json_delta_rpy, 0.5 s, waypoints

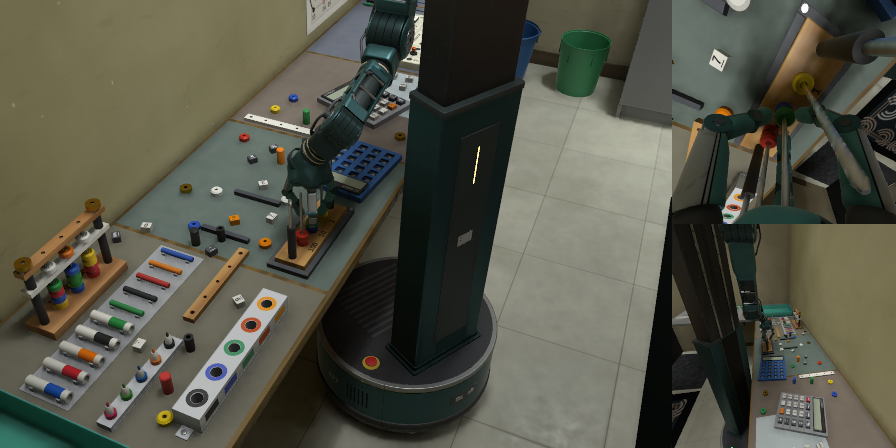R -51 357 70, 0 -1 -100, -86 -50 0, 33, tips 0 -24 152, 21 12 152, -21 12 152. Base. Camera -1043 999 1008, 63 -45 -63, -58 -82 0

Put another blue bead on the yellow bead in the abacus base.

{"arm": {"position": {"x": 0.0, "y": 0.2, "z": 29.7}, "grip": 0.25, "thumb": {"thumb_x": 0.0, "thumb_y": -2.3, "thumb_z": 1.0}, "index": {"index_x": 1.7, "index_y": 0.8, "index_z": 0.0}, "middle": {"middle_x": -2.1, "middle_y": 0.6, "middle_z": 1.0}}}
